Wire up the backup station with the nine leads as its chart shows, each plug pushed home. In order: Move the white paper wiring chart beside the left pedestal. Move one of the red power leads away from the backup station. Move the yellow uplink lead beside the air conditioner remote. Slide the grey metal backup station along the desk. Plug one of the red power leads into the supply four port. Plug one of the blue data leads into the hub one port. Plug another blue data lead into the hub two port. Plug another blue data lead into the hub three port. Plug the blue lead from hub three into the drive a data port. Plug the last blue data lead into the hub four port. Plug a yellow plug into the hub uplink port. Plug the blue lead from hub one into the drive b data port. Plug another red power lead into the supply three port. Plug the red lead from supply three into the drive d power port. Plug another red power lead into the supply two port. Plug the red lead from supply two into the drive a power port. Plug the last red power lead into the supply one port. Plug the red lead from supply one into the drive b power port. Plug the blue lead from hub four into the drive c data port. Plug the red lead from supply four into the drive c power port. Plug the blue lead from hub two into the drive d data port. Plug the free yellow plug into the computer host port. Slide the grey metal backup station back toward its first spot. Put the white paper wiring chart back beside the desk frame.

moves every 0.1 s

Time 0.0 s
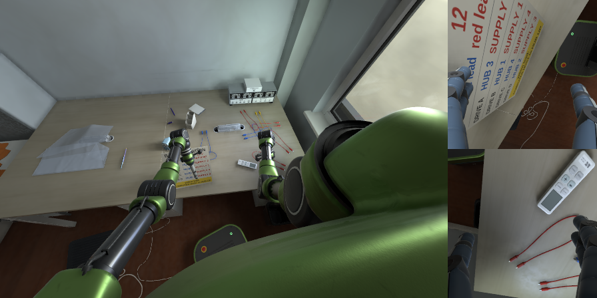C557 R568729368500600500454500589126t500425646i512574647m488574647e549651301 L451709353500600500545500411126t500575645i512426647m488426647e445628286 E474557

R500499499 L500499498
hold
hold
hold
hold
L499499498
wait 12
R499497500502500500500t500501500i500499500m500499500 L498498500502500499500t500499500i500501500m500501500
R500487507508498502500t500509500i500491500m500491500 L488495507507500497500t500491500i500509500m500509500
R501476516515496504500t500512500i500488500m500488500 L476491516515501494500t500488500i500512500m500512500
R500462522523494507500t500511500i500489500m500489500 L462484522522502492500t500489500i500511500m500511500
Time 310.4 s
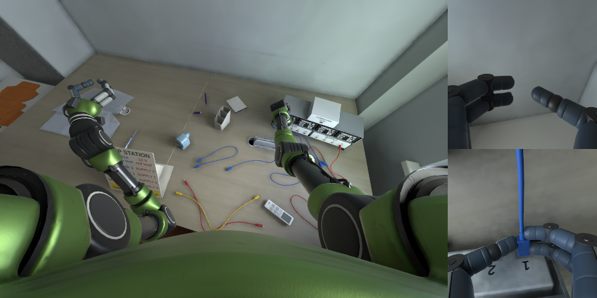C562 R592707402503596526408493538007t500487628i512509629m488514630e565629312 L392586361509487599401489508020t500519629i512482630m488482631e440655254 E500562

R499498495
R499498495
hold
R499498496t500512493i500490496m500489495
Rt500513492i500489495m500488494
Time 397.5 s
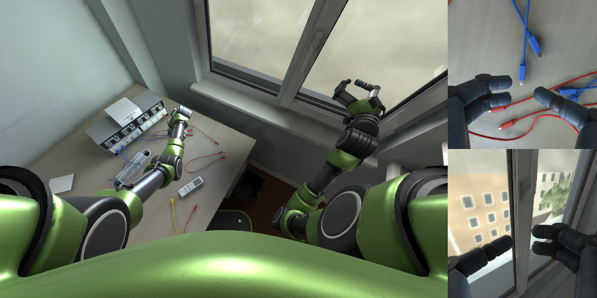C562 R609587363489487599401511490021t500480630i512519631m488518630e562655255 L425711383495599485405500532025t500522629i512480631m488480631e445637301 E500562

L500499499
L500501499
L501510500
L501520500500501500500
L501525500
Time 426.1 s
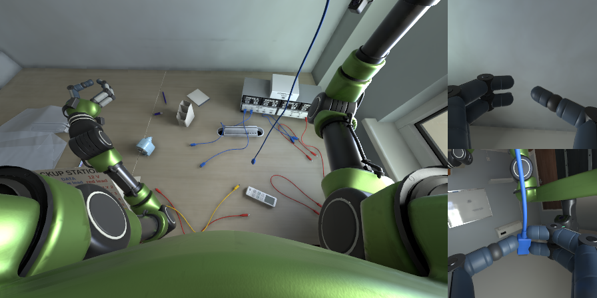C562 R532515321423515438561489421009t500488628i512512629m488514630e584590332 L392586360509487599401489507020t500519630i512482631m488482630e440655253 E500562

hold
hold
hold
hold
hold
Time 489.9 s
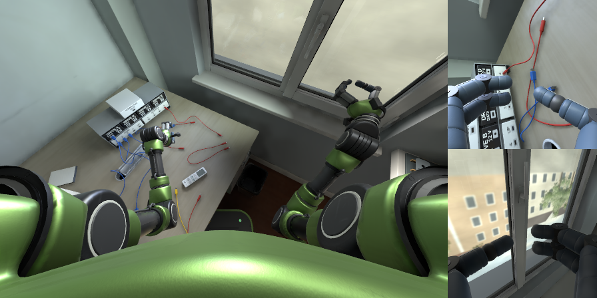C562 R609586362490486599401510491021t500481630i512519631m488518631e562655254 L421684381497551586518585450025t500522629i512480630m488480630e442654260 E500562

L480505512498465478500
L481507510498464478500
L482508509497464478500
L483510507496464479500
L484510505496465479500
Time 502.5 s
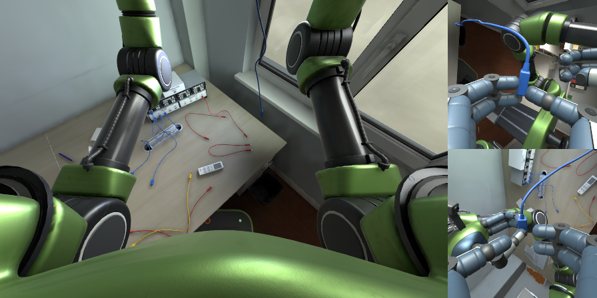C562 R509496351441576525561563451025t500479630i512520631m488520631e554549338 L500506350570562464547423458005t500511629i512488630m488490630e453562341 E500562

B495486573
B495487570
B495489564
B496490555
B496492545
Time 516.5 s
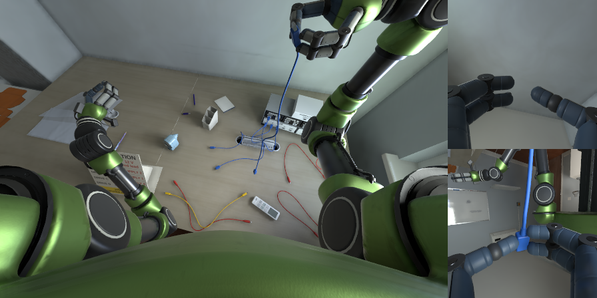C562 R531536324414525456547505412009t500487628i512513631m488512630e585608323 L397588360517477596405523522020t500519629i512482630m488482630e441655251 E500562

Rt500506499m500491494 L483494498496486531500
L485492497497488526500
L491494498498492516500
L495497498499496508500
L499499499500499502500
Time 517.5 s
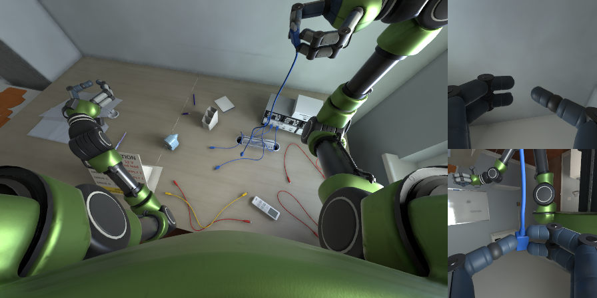C562 R531536324414525456547505412009t500486630i512513631m488512630e585608323 L391586360508487599401489507020t500519629i512482630m488482630e440655253 E500562

Rt500508496i500490493 L499499499
hold
hold
hold
hold
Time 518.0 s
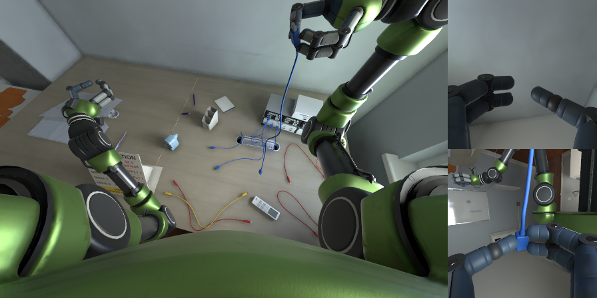C562 R531536324414525456547505412009t500486630i512513631m488512630e585608323 L391586360508487599401489507020t500519629i512482630m488482630e440655253 E500562

hold
hold
hold
hold
hold
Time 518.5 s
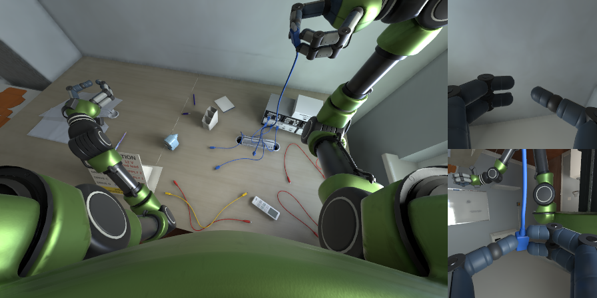C562 R531536324414525456547505412009t500486630i512513631m488512630e585608323 L391586360508487599401489507020t500519629i512482630m488482630e440655253 E500562

hold
hold
hold
hold
hold
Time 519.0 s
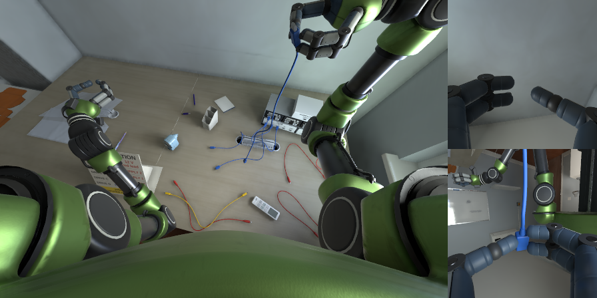C562 R531536324414525456547505412009t500486630i512513631m488512630e585608323 L391586360508487599401489507020t500519629i512482630m488482630e440655253 E500562

hold
hold
hold
hold
hold
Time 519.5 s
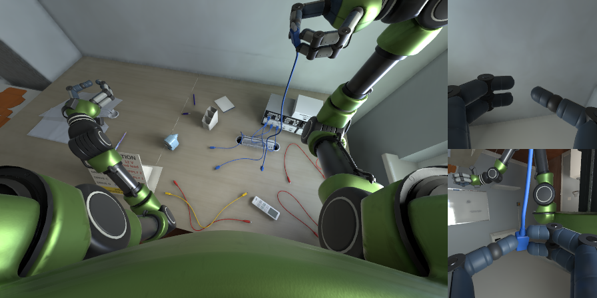C562 R531536324414525456547505412009t500486630i512513631m488512630e585608323 L391586360508487599401489507020t500519629i512482630m488482630e440655253 E500562

hold
hold
hold
hold
hold
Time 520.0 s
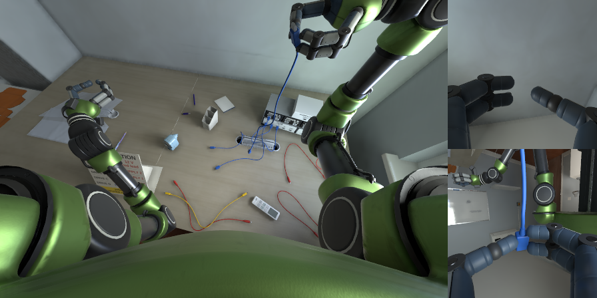C562 R531536324414525456547505412009t500486630i512513631m488512630e585608323 L391586360508487599401489507020t500519629i512482630m488482630e440655253 E500562

hold
hold
hold
hold
hold
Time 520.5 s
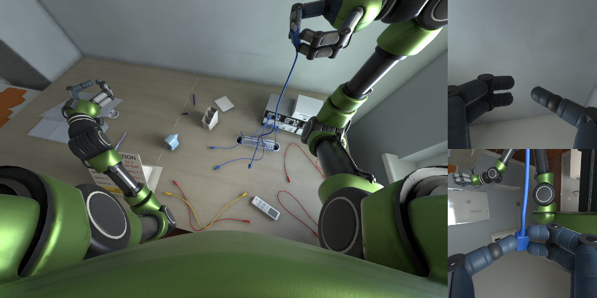C562 R531536324414525456547505412009t500486630i512513631m488512630e585608323 L391586360508487599401489507020t500519629i512482630m488482630e440655253 E500562

hold
hold
hold
hold
hold
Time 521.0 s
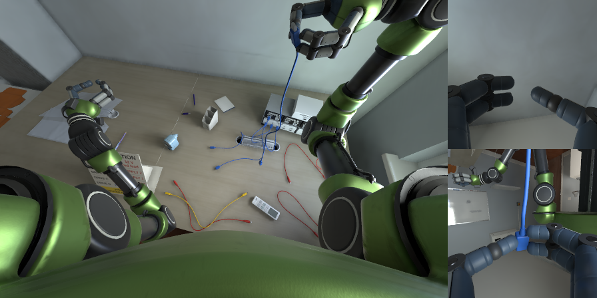C562 R531536324414525456547505412009t500486630i512513631m488512630e585608323 L391586360508487599401489507020t500519629i512482630m488482630e440655253 E500562

hold
hold
hold
hold
hold
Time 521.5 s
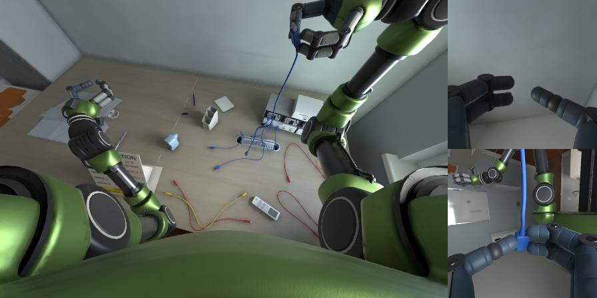C562 R531536324414525456547505412009t500486630i512513631m488512630e585608323 L391586360508487599401489507020t500519629i512482630m488482630e440655253 E500562

hold
hold
hold
hold
hold
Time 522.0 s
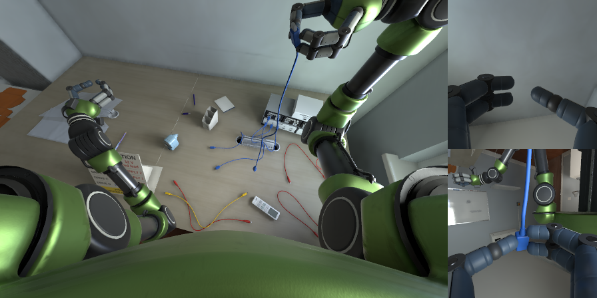C562 R531536324414525456547505412009t500486630i512513631m488512630e585608323 L391586360508487599401489507020t500519629i512482630m488482630e440655253 E500562

hold
hold
hold
hold
hold
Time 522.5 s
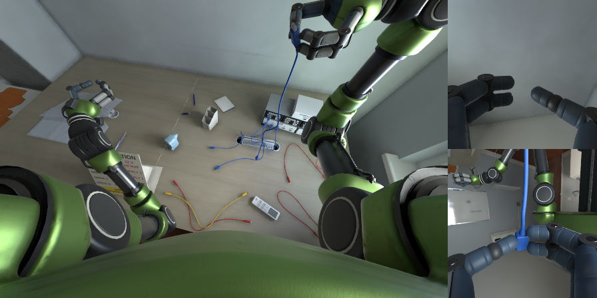C562 R531536324414525456547505412009t500486630i512513631m488512630e585608323 L391586360508487599401489507020t500519629i512482630m488482630e440655253 E500562

hold
hold
hold
hold
hold
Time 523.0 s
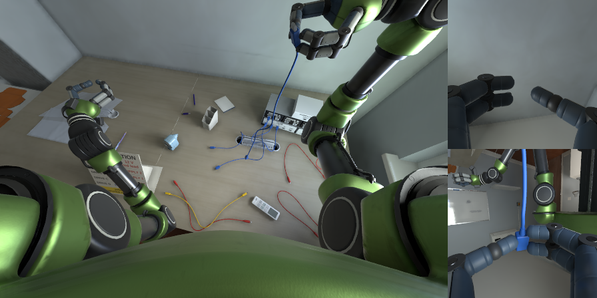C562 R531536324414525456547505412009t500486630i512513631m488512630e585608323 L391586360508487599401489507020t500519629i512482630m488482630e440655253 E500562

hold
hold
hold
hold
hold
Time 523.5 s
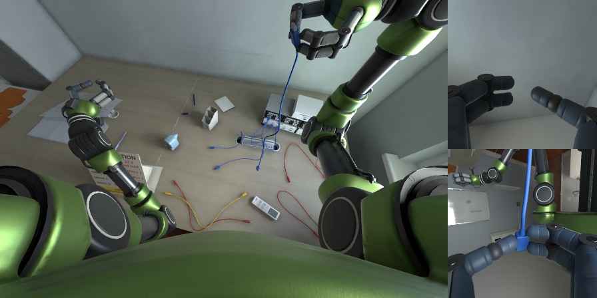C562 R531536324414525456547505412009t500486630i512513631m488512630e585608323 L391586360508487599401489507020t500519629i512482630m488482630e440655253 E500562

hold
R500513499497500502500
R500529499492501503500
R501545500486501505500
R501553500482500507500
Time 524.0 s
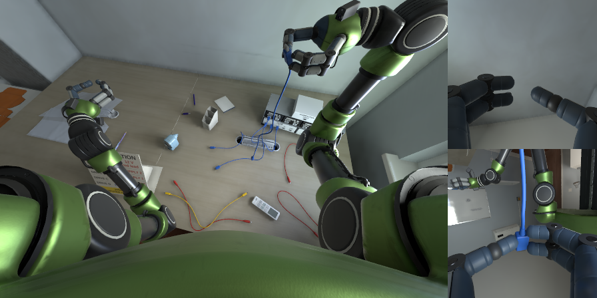C562 R532547325413515454546496411009t500486630i512513631m488512630e582618317 L391586360508487599401489507020t500519629i512482630m488482630e440655253 E500562

R501560500479500509500
R501564499476500509500
R503566502472501510500
R507567506470502511500
R515567513469503512500
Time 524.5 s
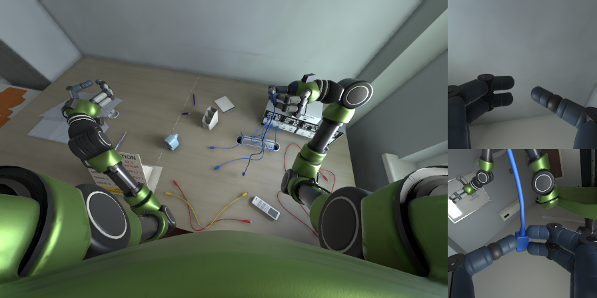C562 R533576327412481456548468418009t500486630i512513631m488512630e572644288 L391586360508487599401489507020t500519629i512482630m488482630e440655253 E500562

R521567518469505513500m500492495
R527565524470508511500
R530562526473511508500
R530557526477515501500
R528551525481519492500
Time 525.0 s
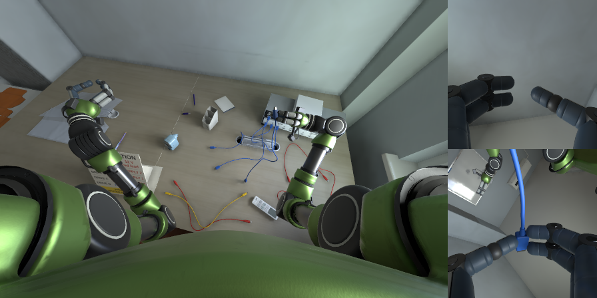C562 R546604339411457485541440431009t500486630i512513631m488512630e566653267 L391586360508487599401489507020t500519629i512482630m488482630e440655253 E500562

R528546524484524483500
R528543524486527476500
R529542525486527473500
R530543527485527471500
R532545529484526471500 L500500499
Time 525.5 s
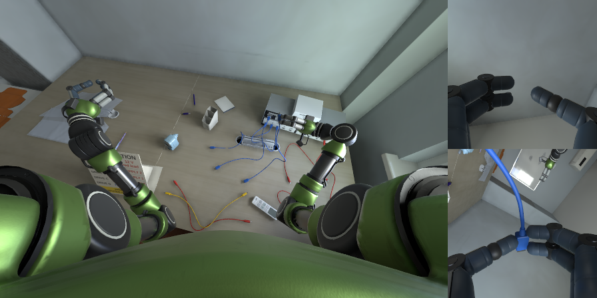C562 R557623351404490525492421439009t500486630i512513631m488512630e567654263 L391586360508487599401489507020t500519629i512482630m488482630e440655253 E500562

R533547531483525470500
R535549533481524470500
R535550534480523469500
R536552535479521469500
R536552537478520469500
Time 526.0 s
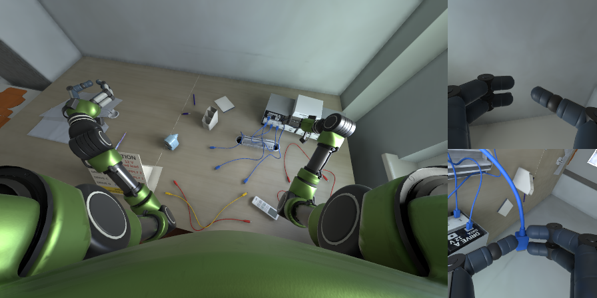C562 R575650369430548553435427479009t500486630i512513631m488512630e568653268 L391586360508487599401489507020t500519629i512482630m488482630e440655253 E500562

R536552538477518469500
R535551538476517468500
R533548537475514469500
R529545535476512471500
R523544528479508476500
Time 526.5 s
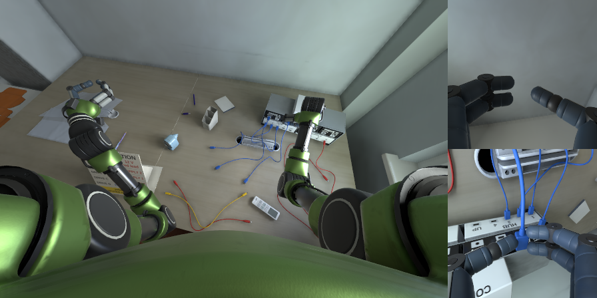C562 R592674385473588539408464518009t500486630i512513630m488512630e568646286 L391586360508487599401489507020t500519629i512482630m488482630e440655253 E500562

R516545521484505481500
R509548512490502488500
R503552506
R500553501
R498551499
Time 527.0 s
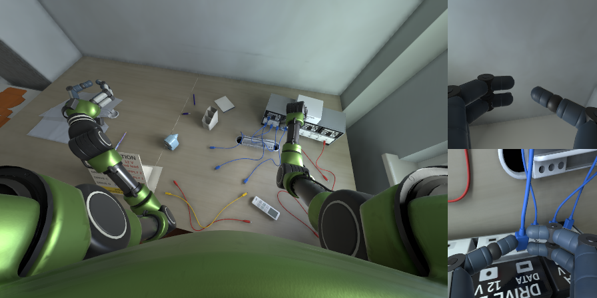C562 R596697389487595528405480524009t500486630i512513630m488512630e567642294 L391586360508487599401489507020t500519629i512482630m488482630e440655253 E500562

R498545499
R498537499
R499522499
hold
R500501499
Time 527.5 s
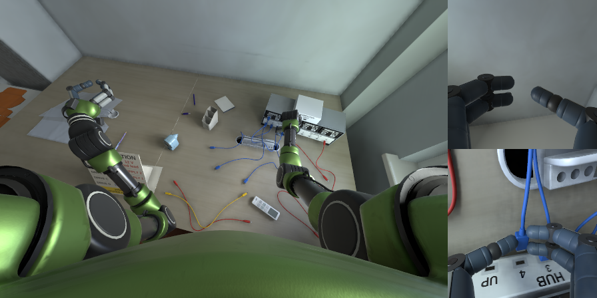C562 R595709389487595528405480524009t500486630i512513630m488512630e567642294 L391586360508487599401489507020t500519629i512482630m488482630e440655253 E500562

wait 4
R499499500
hold
R500499500
R500499500
hold
hold
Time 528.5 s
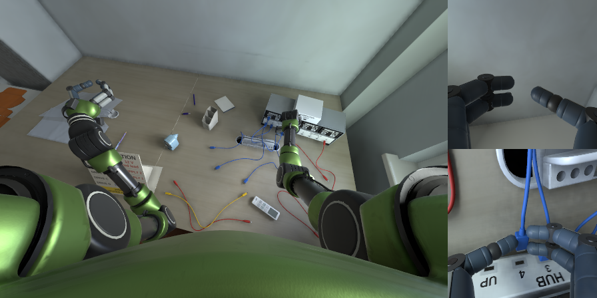C562 R595709390487595528405480524009t500486630i512513630m488512630e567642294 L391586360508487599401489507020t500519629i512482630m488482630e440655253 E500562

R502500503506501499500t500510494i500489492m500491494
R505500507511501499500t500512493i500487491m500489493
R506501509511500499500t500512493
R505499510
R504499509
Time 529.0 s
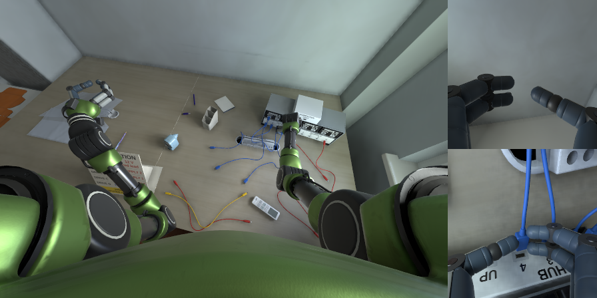C562 R597709394488591539405478522008t500487628i512513630m488512630e567643292 L391586360508487599401489507020t500519629i512482630m488482630e440655253 E500562

R504499508
hold
R501499501
hold
hold
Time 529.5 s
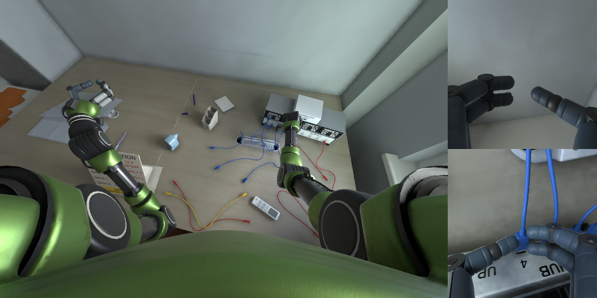C562 R598709395488591539405478522008t500487628i512513630m488512630e568642294 L391586360508487599401489507020t500519629i512482630m488482630e440655253 E500562

hold
hold
R500499500
R501499502
R501499503
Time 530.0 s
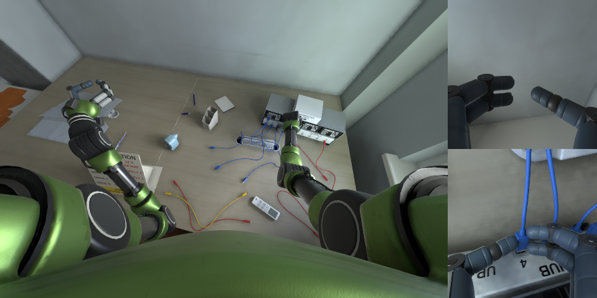C562 R598709396488591539405478522008t500487628i512513630m488512630e568641295 L391586360508487599401489507020t500519629i512482630m488482630e440655253 E500562

R502499503
R502499503
hold
R501499501t500510495i500486490m500488492
R501499501
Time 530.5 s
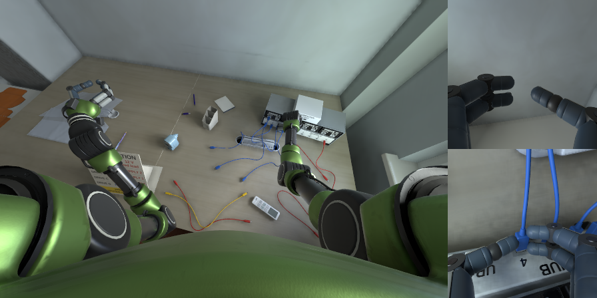C562 R598709397488591539405478522008t500487628i512513630m488512630e568641296 L391586360508487599401489507020t500519629i512482630m488482630e440655253 E500562

hold
R500500500
hold
R500499499
R500498498
R500498499
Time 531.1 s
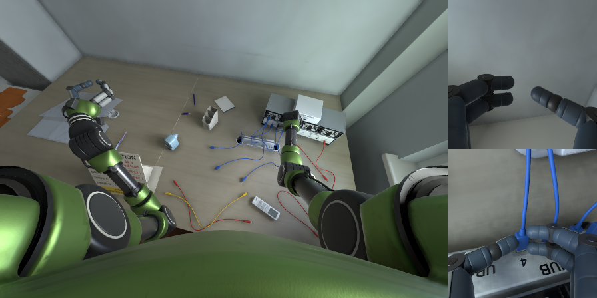C562 R598709396488591539405478522008t500487628i512513630m488512630e568641295 L391586360508487599401489507020t500519629i512482630m488482630e440655253 E500562

R500499498
R500499498
R501499499
R501499501
R502499502
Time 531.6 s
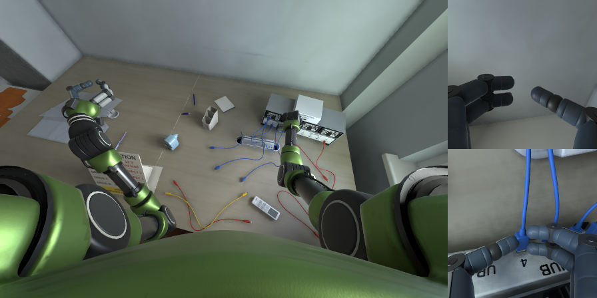C562 R598709396488591539405478522008t500487628i512513630m488512630e568641295 L391586360508487599401489507020t500519629i512482630m488482630e440655253 E500562

R502499502
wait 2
R502499500
R501500499
hold
R500501499
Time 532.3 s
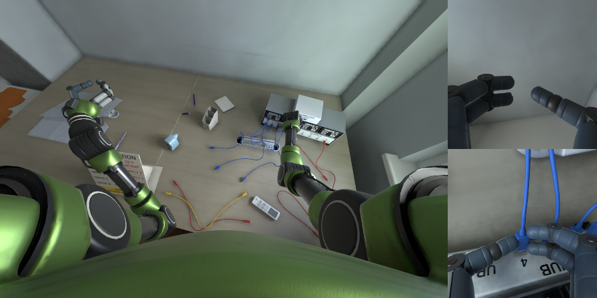C562 R599709396488591539405478522008t500487628i512513630m488512630e568641296 L391586360508487599401489507020t500519629i512482630m488482630e440655253 E500562

R500501499
R501501500
hold
R500501501
R501501501t500509496m500487491
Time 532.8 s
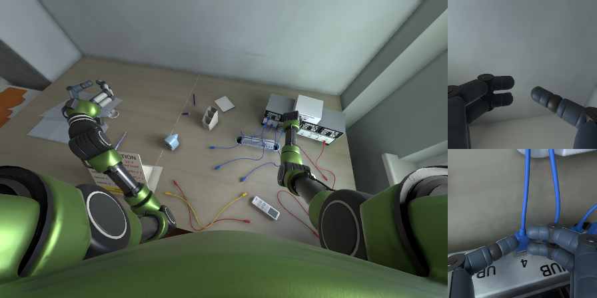C562 R599710397488591539405478522008t500487628i512513630m488512630e569641296 L391586360508487599401489507020t500519629i512482630m488482630e441655253 E500562

hold
R499500500
hold
R498500500
R498498499
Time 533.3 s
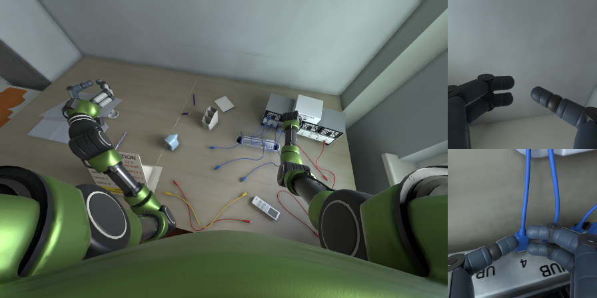C562 R598710397488591539405478522008t500487629i512513630m488512630e568641296 L391586360508487599401489507020t500519629i512482630m488482630e440655253 E500562

hold
R499499501
R499499502
R500499502500500500500
R500498502
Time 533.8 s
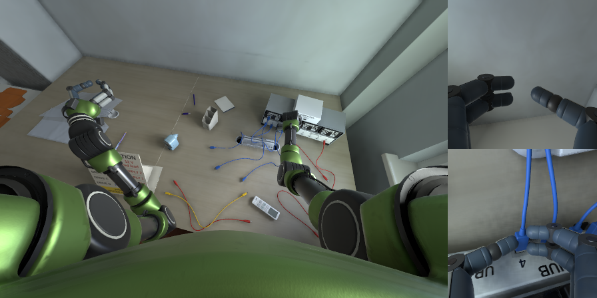C562 R598709397488591539405478522009t500487629i512513630m488512630e568641296 L391586360508487599401489507020t500519629i512482630m488482630e440655253 E500562

hold
R500497500
R500496500
hold
R501497498
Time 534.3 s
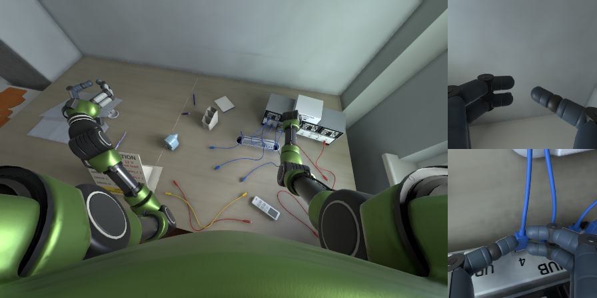C562 R598709397488591539405478522009t500487629i512513630m488512630e568641296 L391586360508487599401489507020t500519629i512482630m488482630e440655253 E500562

R501498499
R502498500
R502498501
hold
hold
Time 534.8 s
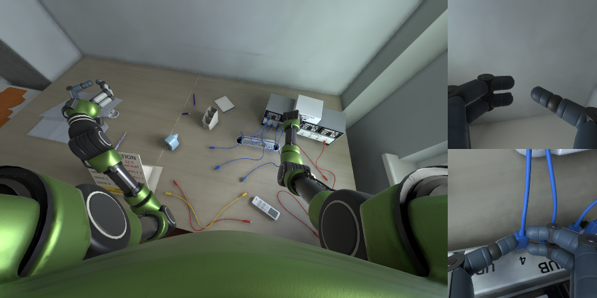C562 R598709397488591539405478522009t500487629i512513630m488512630e568641296 L391586360508487599401489507020t500519629i512482630m488482630e440655253 E500562

R502499501
R502499502
hold
R502499503
hold
R501499502
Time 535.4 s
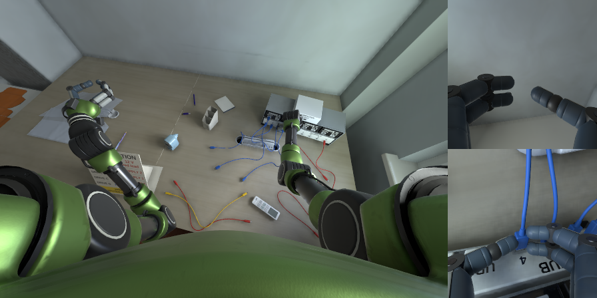C562 R599709397488592539405478522009t500487629i512513630m488512630e569640297 L391586360508487599401489507020t500519629i512482630m488482630e441655253 E500562

hold
R502499502
R502499503501500500500
hold
R502499504502501500500
R503499505
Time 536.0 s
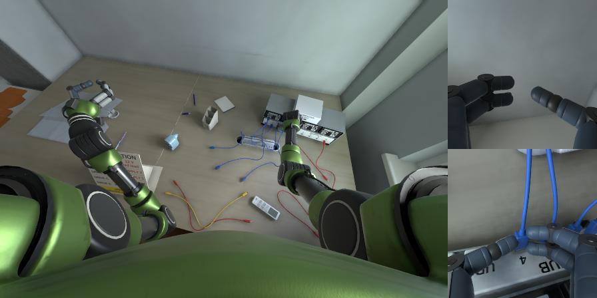C562 R599709397488591539405478522009t500487629i512513630m488512630e569641297 L391586360508487599401489507020t500519629i512482630m488482630e441655254 E500562

hold
R503498506502501499500
R503498507
R504498507502501500500
R504498507503501500500t500514490i500489494m500490494
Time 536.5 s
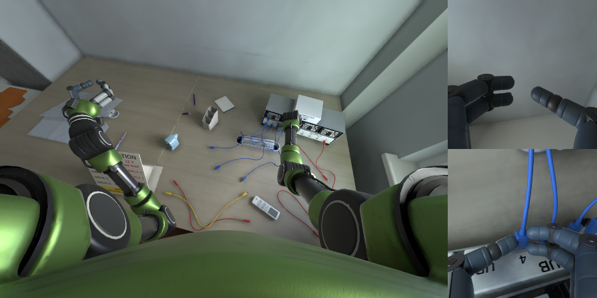C562 R599709398489590541405478524009t500487629i512513629m488512630e569641297 L391586361508487599401489507020t500519629i512482630m488482630e441655254 E500562

R504498507503501500500
R504498507503502500500
R503497507503502500500
R503496507504502500500
R504496508504501500500
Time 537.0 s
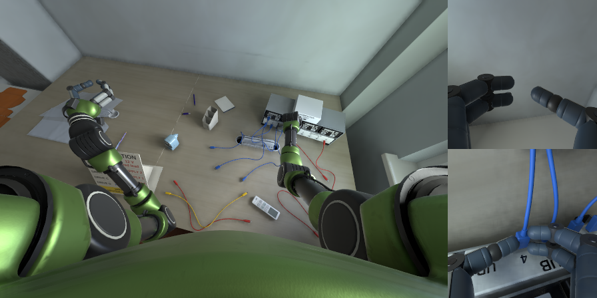C562 R599709399490589545406476525008t500488627i512514629m488513630e568641296 L391586361508487599401489507020t500519629i512482630m488482630e441655254 E500562

R504496508504501501500
R504496507504501501500
R504497507504501501500
R504497508504501501500
R504496508
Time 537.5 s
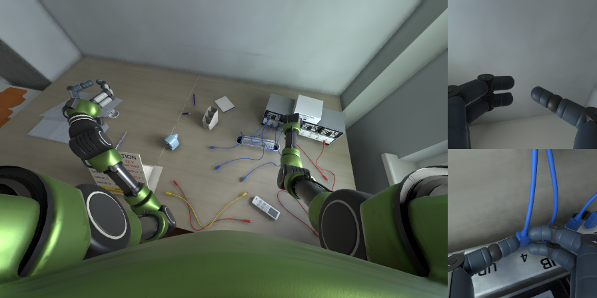C562 R599709399488587549407473525008t500489626i512515629m488513631e569643294 L391586361508487599401489507020t500519629i512482630m488482630e441655254 E500562

R504496508503502500500
R504496507503502499500
hold
R504495508
R504495507
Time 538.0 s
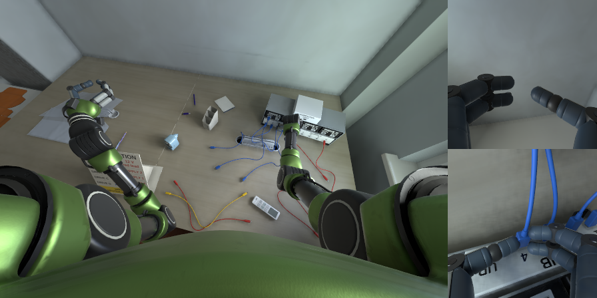C562 R599709399490586550407473527008t500489626i512515629m488513631e568643293 L391586361508487599401489507020t500519629i512482630m488482630e441655254 E500562

R503496505
R502496504
R502496503
hold
R501496502
hold
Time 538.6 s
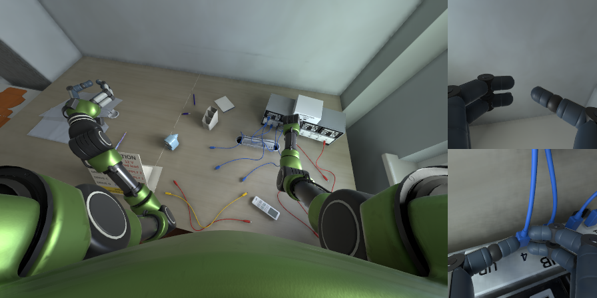C562 R599708398490585551407473527008t500489626i512515629m488513631e568643292 L391586360508487599401489507020t500519629i512482630m488482630e440655253 E500562

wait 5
R502496503501501500500
R502496504
R503496505
hold
R503496506
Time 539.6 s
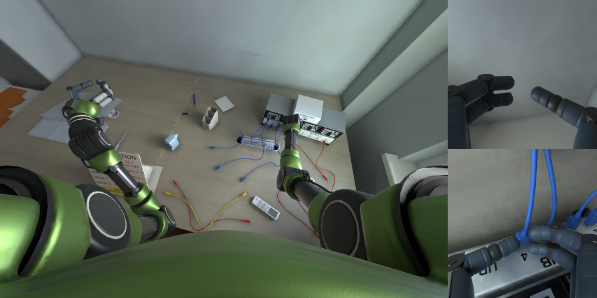C562 R599708399490585551408473527008t500489626i512515629m488513631e568643292 L391586360508487599401489507020t500519629i512482630m488482630e441655253 E500562

R504496507
R504495508t500511494
hold
R504495509
hold
